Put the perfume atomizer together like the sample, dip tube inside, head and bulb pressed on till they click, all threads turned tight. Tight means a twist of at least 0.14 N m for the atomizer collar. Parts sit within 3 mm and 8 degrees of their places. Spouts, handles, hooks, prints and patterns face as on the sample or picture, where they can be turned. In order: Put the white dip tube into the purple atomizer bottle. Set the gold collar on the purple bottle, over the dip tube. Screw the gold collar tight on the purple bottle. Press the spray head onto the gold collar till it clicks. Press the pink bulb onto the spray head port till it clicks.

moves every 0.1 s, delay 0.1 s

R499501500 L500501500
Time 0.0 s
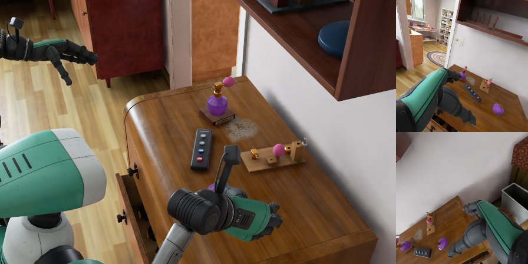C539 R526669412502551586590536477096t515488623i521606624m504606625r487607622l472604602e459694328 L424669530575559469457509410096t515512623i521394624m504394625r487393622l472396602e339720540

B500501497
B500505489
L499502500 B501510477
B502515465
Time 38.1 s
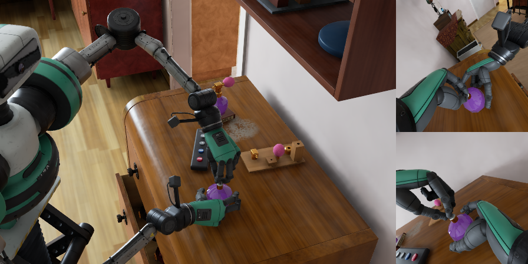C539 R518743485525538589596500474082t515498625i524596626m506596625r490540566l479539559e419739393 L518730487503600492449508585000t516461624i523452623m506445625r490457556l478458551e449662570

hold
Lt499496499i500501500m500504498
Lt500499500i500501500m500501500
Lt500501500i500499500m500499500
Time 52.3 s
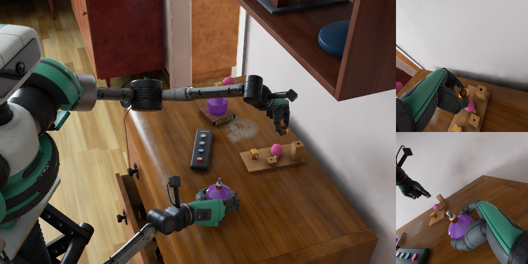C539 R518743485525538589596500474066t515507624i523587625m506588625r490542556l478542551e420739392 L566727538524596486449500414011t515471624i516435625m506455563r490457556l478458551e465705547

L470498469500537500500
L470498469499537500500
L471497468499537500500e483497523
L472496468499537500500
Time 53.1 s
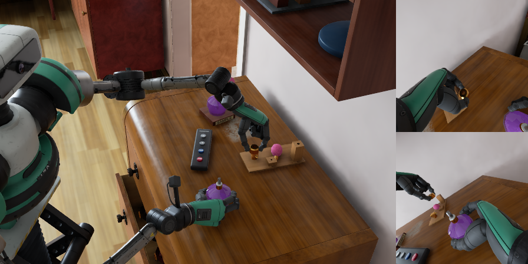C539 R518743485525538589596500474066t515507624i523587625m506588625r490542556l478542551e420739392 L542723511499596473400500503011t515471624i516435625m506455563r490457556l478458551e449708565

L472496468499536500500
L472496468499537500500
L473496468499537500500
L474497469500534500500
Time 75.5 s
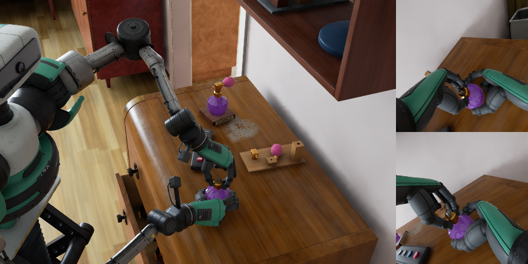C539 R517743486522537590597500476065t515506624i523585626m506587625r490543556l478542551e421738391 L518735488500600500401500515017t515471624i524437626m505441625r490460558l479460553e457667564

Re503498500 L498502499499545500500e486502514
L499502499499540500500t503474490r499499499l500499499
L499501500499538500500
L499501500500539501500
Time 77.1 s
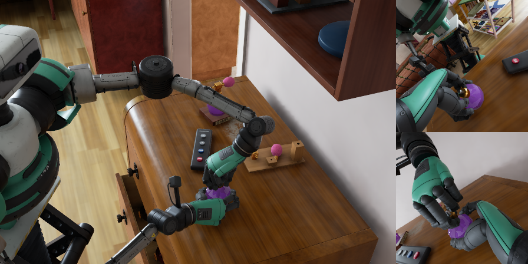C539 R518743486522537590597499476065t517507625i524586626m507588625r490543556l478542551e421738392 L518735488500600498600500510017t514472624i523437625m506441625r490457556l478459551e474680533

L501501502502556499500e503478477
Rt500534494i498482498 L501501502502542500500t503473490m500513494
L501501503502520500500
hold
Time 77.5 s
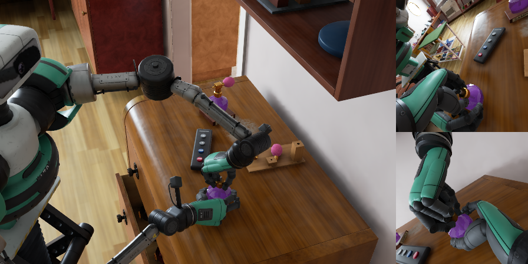C539 R518743486522538590597499477065t517508625i524587626m506588625r490543556l478542551e422737391 L517735488500600499584500445018t514472624i523438625m507441625r490457556l478459551e476674524

hold
L500501500500500500500
R499502498t499533494m500482497 L500501500
hold
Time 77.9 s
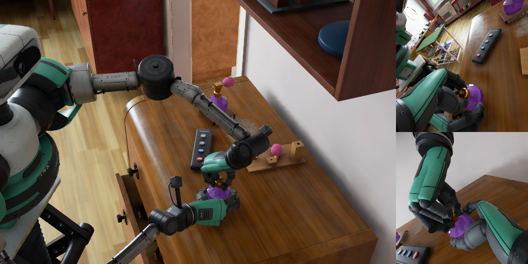C539 R518743486522538590597499477065t517508625i524587626m506588625r490543556l478542551e422737391 L517735488500600499582500443018t513473624i524438625m507441625r490457556l478459551e476674523

Lt506472490m498513494
hold
Lt503484496i499510497m499507497
L502501502t500499500i500501500m501501500
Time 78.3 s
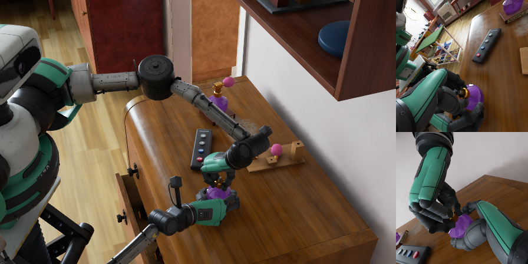C539 R518743486522538590597499477065t516508625i524587626m507588625r490543556l478542551e422737391 L517735488500600499582500443018t513473624i524438625m506441625r490457556l478459551e476674523

L502501502501499499500t500501500i500499500m501499500
Lt500501500i499498500m501499500
Lt501501499m501499499
Lt501502500i500498500m501498500
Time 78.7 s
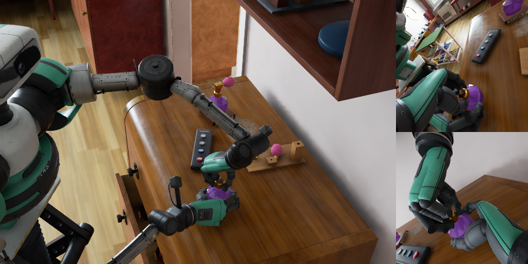C539 R518743486522538590597499477065t516508625i524587626m507588625r490543556l478542551e422737391 L518735488500600499582500443023t511475624i524436625m507438626r490457556l478459551e476674523

Lt502507500i500492500m501490499r500501502l500501502
Lt503508500i500492500m500488499r500502506l501502505
Lt502504500m499489499r500501505l500501504
Lt501499500m499497500r500501503
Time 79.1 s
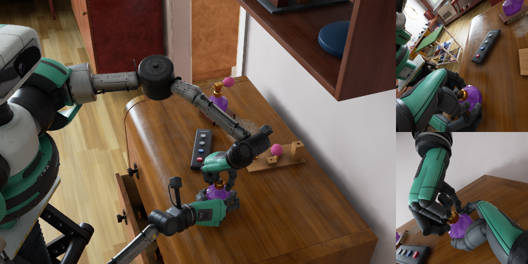C539 R518743485522538590597499477065t516508625i524586625m507588625r490543556l478542551e421737390 L518735488500600500583499444039t514482624i523429625m508427625r490459559l478460554e476674523

L500501500500495500500r500500502l500500502
L500501500500486500500r500500502
L500501500500473500500i500499500r500500502e500500503
L499501500499459500500r500500502l500500502
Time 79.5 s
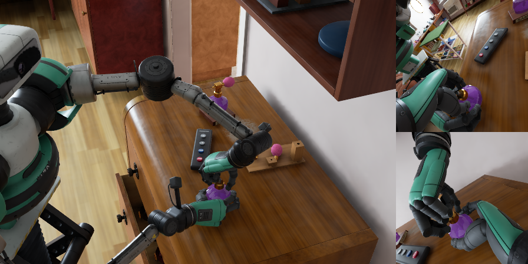C539 R518743485522538590597499477065t516508625i524586625m507588625r490543556l478542551e421737390 L518735488500600500590500456038t514480624i523428625m507426625r490459562l478460557e476675524

L499501500499450500500r500500502
L499501501499446500500r500500502e495500532
L500501501499445500500l501500501
L499501501499445500500r500501501
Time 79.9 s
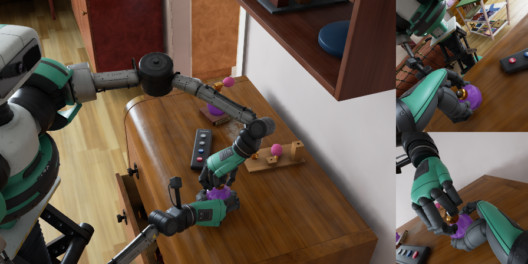C539 R518743485522538590597499477065t516508625i524586625m507588625r490543556l478542551e421737390 L518735488501600500597499526038t515480624i523427625m507426625r490459565l478460558e474677531

L499501500499445501500r500501501e480495550
L499501500498445500500l500501501
L499501500498445500500
L498501500499445500500e470493545
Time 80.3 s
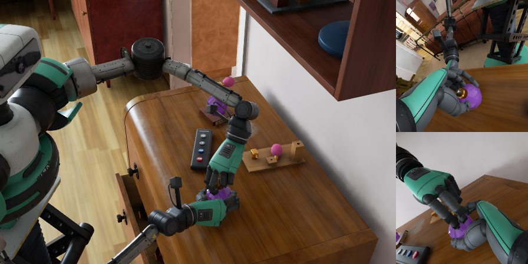C539 R518743485522538590597499477065t516508625i524586625m507588625r490543556l478542551e421737390 L518736488500600501549499587038t515480624i523427625m507426625r490460566l479461559e467676551

L498500500499446500500
L499500499499449499500e472487531
L499501499499453499500
L499500499499458499500
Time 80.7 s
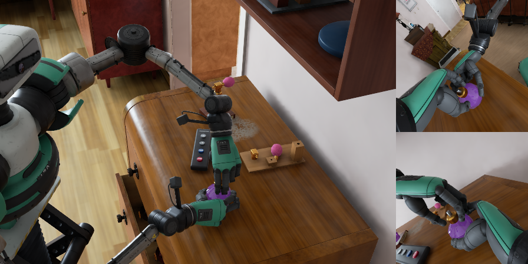C539 R518743485522538590597499477065t516508625i524586625m507588625r490543556l478542551e421737390 L518735488500600501475499597038t515480624i523427625m507426625r490460566l478461560e456673567

L498501499499461500500
L498501499499462501500
L499501499500461501500
L500501499500460500500
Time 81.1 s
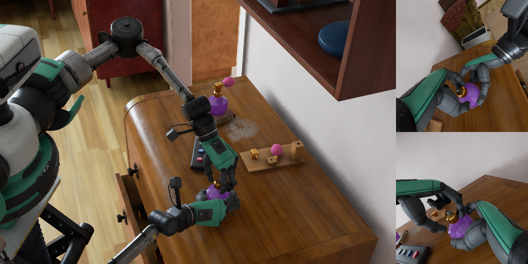C539 R518743485522538590597499477065t516508625i524586625m507588625r490543556l478542551e421737390 L517735488499600500426500567038t515480624i523427625m507426625r490460566l478461560e451669571

L501501499500456500500
L501502500501450500500
L501502500501446500500e525487469
L502501500501445500500
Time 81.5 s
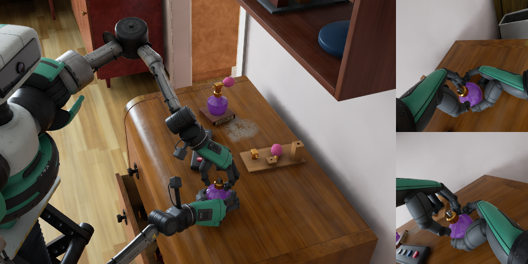C539 R517743486522538590597499477065t516508625i524586625m507588625r490543556l478542551e421737390 L517735488500600499400500507038t515480624i523427625m507426625r490460566l478461560e455667566

L502501500501445500500e528489456
L501501500501445500500
L501500500501444500500e522498456
L500501500501444501500
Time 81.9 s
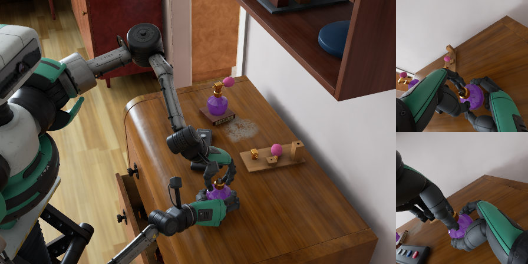C539 R518743485522538590597499477065t516508625i524586625m507588625r490543556l478542551e421737390 L518735488501600499425500434038t515480624i523427625m507426625r490460566l478461560e466664550

L499501500501457501500
L499502500501478501500
Le501497495
R500501501500500500500
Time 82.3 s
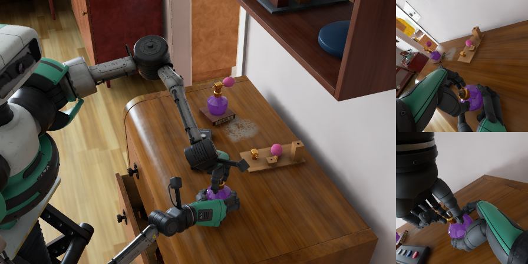C539 R518743485522538590597499477065t516508625i524586625m507588625r490543556l478542551e421737390 L518735488501600500466500406038t515480624i523427625m507426625r490460566l478461560e472667537

hold
hold
Lt500496501i500505500m500504501
hold
Lt500496500i500505500m500505500
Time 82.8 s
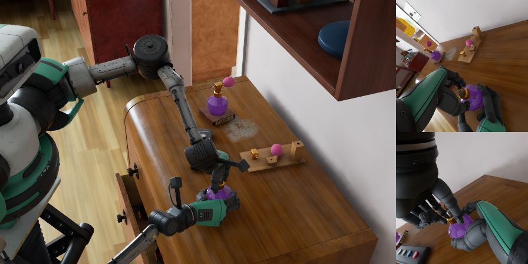C539 R518743485522538590597500477065t515508625i524586625m507588625r490543556l478542551e421737390 L518735488500600500466500406034t515478624i523429625m507428625r490460566l478461560e472666537

Lt500495500i500505500m500506500
Lt500499500i500505500m500506500
Li500505500m500505500
L500501500i500505500m500506500
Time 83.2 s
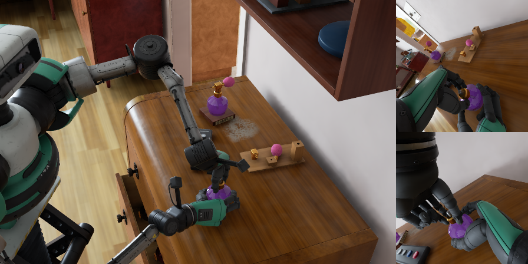C539 R518743486522538590597499477065t515508625i524586625m507588625r490543556l478542551e421737391 L518735488500600500466500406025t515476625i523435626m507435626r490460566l478461560e472666537

Li500501500m500506500
Lm500506500
Lt501497499i500502499m500501499
Lt501485497i499508498m499505497r500500499l501499499
Lt502476493i499512496m499509495r500500497l501500497
L500501500500512500500t502476493i498512496m499511495l501499497
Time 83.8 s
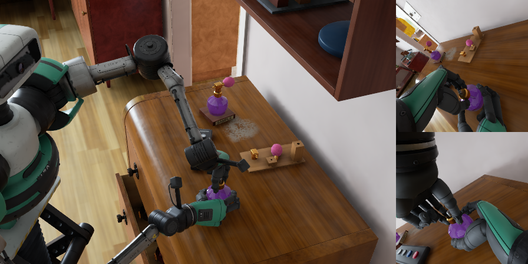C539 R518743485522538590597500477065t515508625i524586625m507588625r490543556l478542551e421737390 L518735488500600500466500406022t515475624i524437625m507440625r490460566l478461559e472666537

L499501500500534500500t502476493i498513496r500500497e490490524
L499501500499550500500r500500497l501500498
L498501500499556501500t503475492i498514495m499511495l500500498e477493546
L498502500500557500500t503473490i497517494m499513494r500500497l500500498
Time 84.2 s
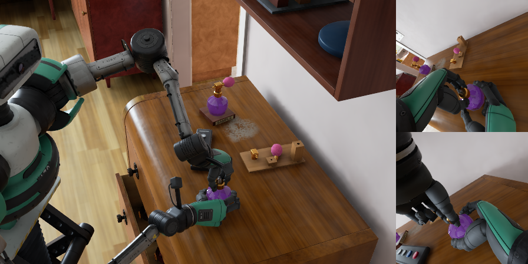C539 R518743485522538590597500477065t515508625i524586625m507588625r490543556l478542551e421737390 L518735488500600500431500428019t515473624i524437626m506441625r490460562l479460556e468664545

L498502499500558500500t503470489i497519493m500514493r500500497l500500498
L497502499499556500500m500514493l500499498e469507542
Ri498484499m500485498 L497501499499554500500r500499498l500499498
L497502498499551500500l500499498
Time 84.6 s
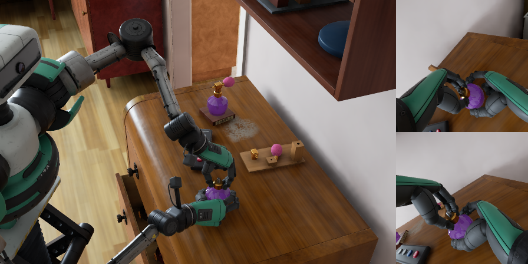C539 R517743485521538590597500477065t515506624i524585625m507587625r490543556l478542551e421737390 L518735488500600500400500502018t515472624i525437626m507441625r490460559l479460553e457666563

R502502499500500500500 L498502499499545500500e484503515
L499502499499541500500r499499499l500499499
L499502499499539500500
R502502499t503536495 L499502500499539501500e501512500
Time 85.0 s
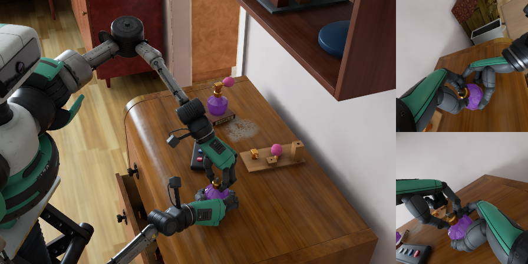C539 R517743486521538590597499477065t514505624i523584625m507586625r490543556l478542551e421737390 L518735488501600501423500564017t514472624i525437626m506441625r490459557l478459552e451668570

L499502500500539501500r500499499e506519497
L499501500500542501500e511522492
R502502498500500500500 L499501500500548501500
L499501500500553501500
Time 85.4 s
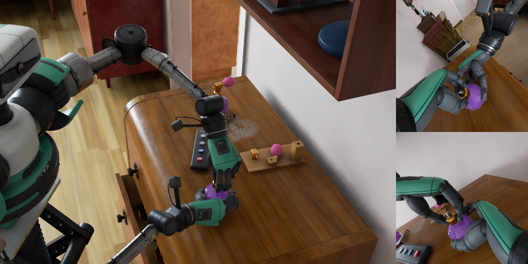C539 R517743486521538590597499477065t515505624i523584625m507586625r490543556l478542551e421737390 L518736488501600501471500596017t514472624i525437626m506441625r490458556l478458551e454676569

L499501500500556501500
L499501501500557501500t505471489i495520492r500499499e531503456
L500501501501558501500
L500502502501558500500e525495448
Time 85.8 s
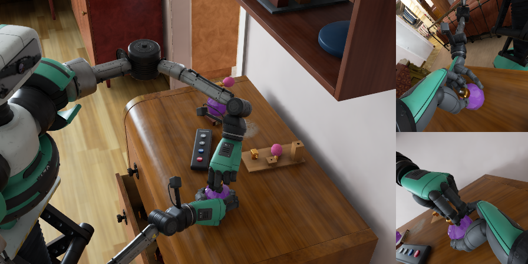C539 R517743486521537590597499478065t516505624i523584626m507586625r490543556l478542551e421737391 L518736488501600499547500588017t516472624i525437626m506442625r490458556l478458551e465680555

L500502502501557500500t499471488m500510495
L500501503502550500500t495471489m500507497
R500502500500500500500 L499502500500479501500e493498519
Lt489472489m500504498
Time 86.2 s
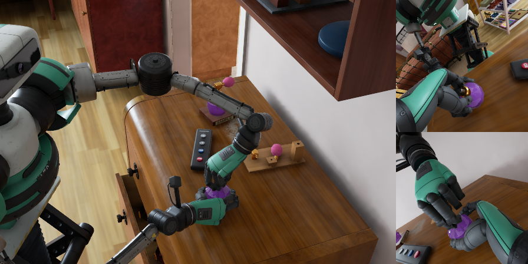C539 R517743486522537590597499477065t517506625i524585626m507586625r490543556l478542551e421737391 L518736487501600498596499529014t525471624i522435626m505448623r490457556l478458551e474680535

Rt500536494 Li498523491
R500500500 Lt495473489m501509496
L500500498
Lt497486496i499512497m500505498
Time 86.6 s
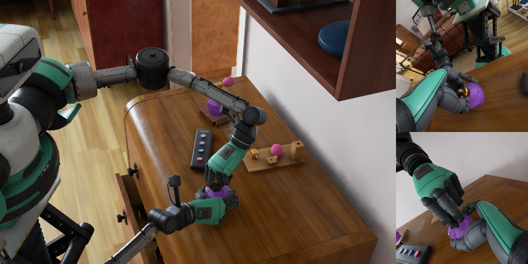C539 R517743487522538590597499477065t516506624i523585626m507586625r490543556l478542551e421738391 L518736488501600498580500560016t518471624i523435626m505444624r490457556l478458551e471680544

Lt500499500i500499500m499500500
Lt500501500m499499500
Lt500501500i499498500m499498500
R500501499 Lt499501500i499498500m500498500
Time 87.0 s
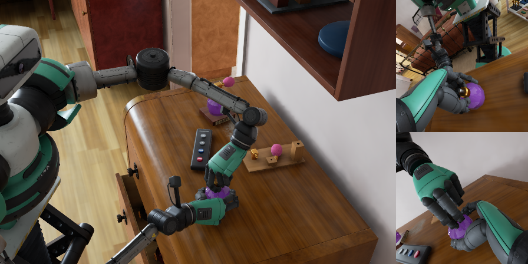C539 R517743487522537590597499477065t515506624i523585626m507587625r490543556l478542551e421738391 L518736488501600498580500560019t518473624i524433626m505443625r490457556l478458551e471680544

Lt499502500i499498500m500497500
Lt499507500i500493499m500486500r500501504l501502502
Lt498507500i501494499m501483500l501502503
Lt498504500i501496499m502484500r500502507l500502505
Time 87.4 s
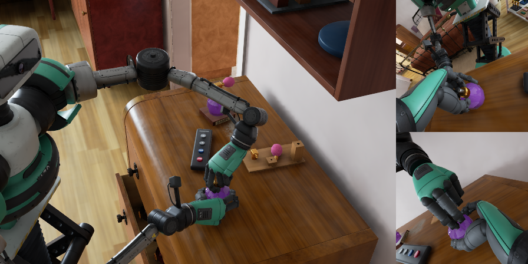C539 R517743486522537590597499477065t515506624i523585626m507587625r490543556l478542551e421737391 L518736488501600499580500560026t517475624i523430626m505438625r490457556l478459552e471680543

Li501500500m501495501l500501504
L500500500500495500500m501501501r500500503
L500501500500486500500r500500502l501500502
L499501500499473500500m500502500r500500502
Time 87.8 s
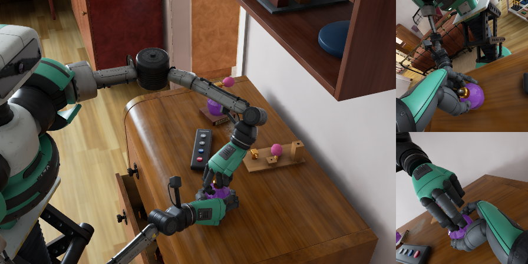C539 R517743486521537590597499477065t515506624i523585626m507587626r490543556l478542551e421737391 L518736488501600499579500562039t516480624i524427626m506425625r490459563l478461557e471680544

L499501500499462500500l500500502
L499501501499455501500r500500502l500500502e475494540
L499501500499452501500
L499501500499452501500
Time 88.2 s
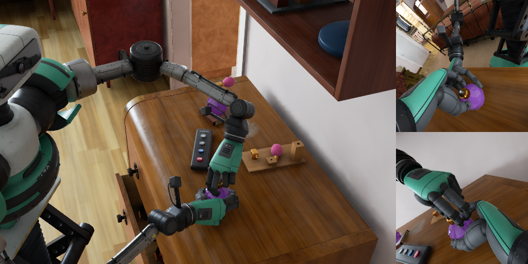C539 R517743486521537590597499477065t515506624i523585626m507587626r490543556l478542551e421737391 L518736488501600499539500592038t516479624i524427626m506426625r490459565l478461559e464680557

L498501499498452500500
L499501500499453500500e477488524
L499500500499456500500
L499501499499463501500
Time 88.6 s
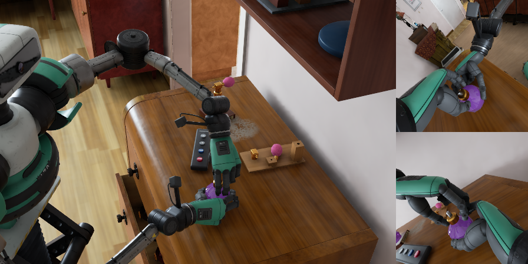C539 R517743486521537590597499477065t515506624i523585626m507587626r490543556l478542551e421737391 L518736488501600500471501596038t516479624i524427626m506426625r490459566l479461560e454677569

L499500498498479500500
L500501499499493500500
hold
hold
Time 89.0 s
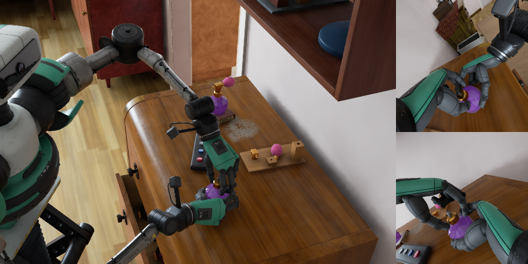C539 R517743486521537590597499477065t515506624i523585626m507587626r490543556l478542551e421737391 L518736487502600498440502580038t516479624i524427626m506427625r490459566l479461560e450675572

L498501501t499496500i500505500m500504500
L497501502t499495500i500506500m500505500
L498501502i500506500m500505500
L499501501t500496500i500506500m500505500
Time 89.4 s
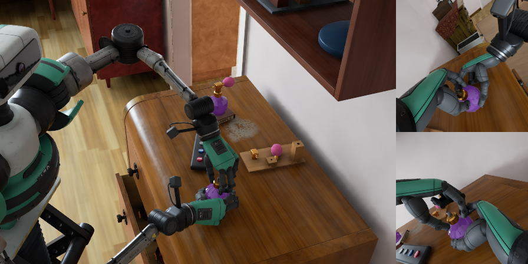C539 R517743486521537590597499477065t515506624i523585626m507587626r490543556l478542551e421737391 L517736488501600498440502580031t515477624i524431626m506430625r490459566l479461560e450675572

Lt500496500i500506500m500505500
Lt500496500i500506500m500505500
Lt500501500i500507500m500500499
L500501500500502500500t501495499i499504499m500503499
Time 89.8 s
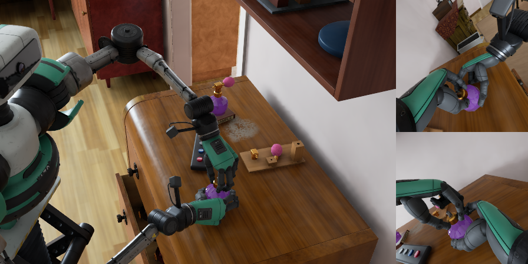C539 R517743486521537590597499477065t515506624i523585626m507587626r490543556l478542551e421737391 L517736488501600498441502580022t515473625i524437626m506434626r490459566l479461560e450675572

L500501501501516500500t502482495i498508497m500509497r500500498l500500498
L500501501501531499500t502476492i498510496m500512496r500500497l501500497
L501501500501541499500t501476492i498512495e514514488
L501501500501548499500t500475491i498514495m499512495r500500497l501499497
